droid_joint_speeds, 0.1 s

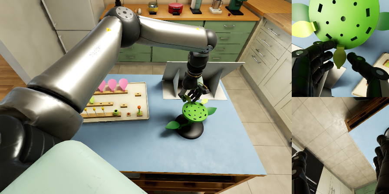R joints -11 146 20 103 -73 52 37, 463 -377 481, 0 0 -100, 0 100 0, 126, tips 0 -75 145, 23 74 147, 0 74 147, -23 74 147. L joints 101 18 -115 70 -69 18 110, 641 131 176, 2 -5 -100, -83 56 -5, 26, tips 0 22 145, 23 -19 146, 0 -22 147, -23 -20 146. Torso joints 851. Base. Head 34 48. Camera 122 42 716, 56 37 -74, 55 -83 0

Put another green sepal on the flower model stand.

[0.00, 0.00, 0.00, 0.00, 0.00, 0.00, 0.00, 0.00, 0.000, 0.000, 0.000, 0.000, 0.000, 0.000, 0.000, 0.000, 0.000, 0.000, 0.000, 0.000, 0.00, 0.00, 0.00, 0.00, 0.00, 0.00, 0.00, 0.72, 0.000, 0.035, -0.010, 0.000, -0.027, 0.000, 0.000, -0.022, -0.010, 0.000, -0.027, 0.000, 0.000, 0.000, 0.000, 0.00, 0.00, 0.00]
